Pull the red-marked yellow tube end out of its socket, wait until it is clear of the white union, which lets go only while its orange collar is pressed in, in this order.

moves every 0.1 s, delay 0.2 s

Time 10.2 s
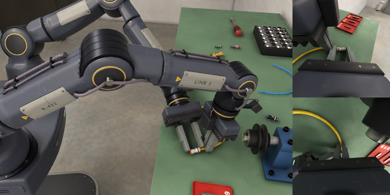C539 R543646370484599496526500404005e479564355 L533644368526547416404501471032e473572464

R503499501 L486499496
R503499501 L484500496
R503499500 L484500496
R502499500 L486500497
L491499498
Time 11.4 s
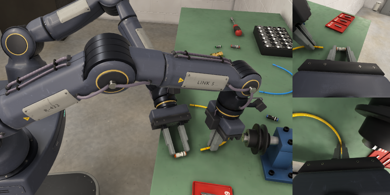C539 R546646371486599496526500403005e481567355 L523644365524547415404500473032e472572467

hold
hold
R497495501 L498496501
R494487501 L497489503
R490475501500500499520 L494478506500500499519
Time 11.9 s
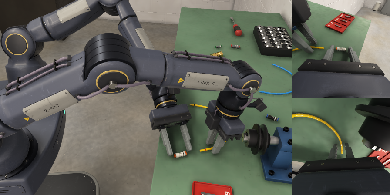C539 R546646371486599496526500403025e481567355 L523644365524547415404500473046e472571467

R487464502 L490468510
R484457503500500500540 L484461513500500500540
R483456502500500500540 L479460514500500500536
R484460502500500500534 L477464513
R487468501 L479472511
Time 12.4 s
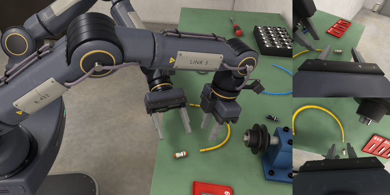C539 R541630372487599496526500403043e475557354 L518630370524547415404500473076e465560470

R491479501 L485481507
L493491503
hold
hold
R499499500
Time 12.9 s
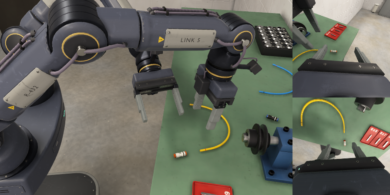C539 R536619373487599496526500403070e469549353 L511619374524547415404500473090e455549475

hold
hold
hold
hold
hold
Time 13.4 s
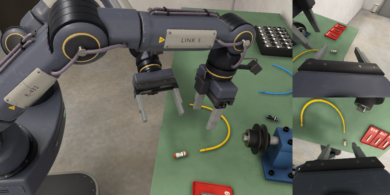C539 R536619373487599496526500403070e469549353 L511619374524547415404500473090e455549474

hold
hold
hold
hold
hold
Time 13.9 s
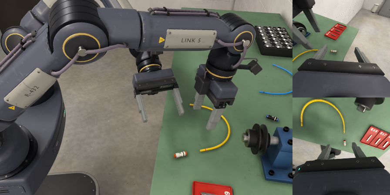C539 R536619373487599496526500403070e469549353 L511619374524547415404500473090e455549474

hold
hold
hold
hold
hold
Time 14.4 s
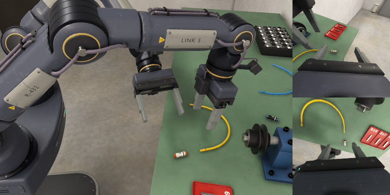C539 R536619373487599496526500403070e469549353 L511619374524547415404500473090e455549474

hold
hold
hold
hold
hold
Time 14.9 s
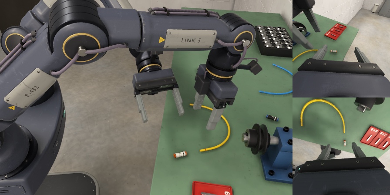C539 R536619373487599496526500403070e469549353 L511619374524547415404500473090e455549474

done
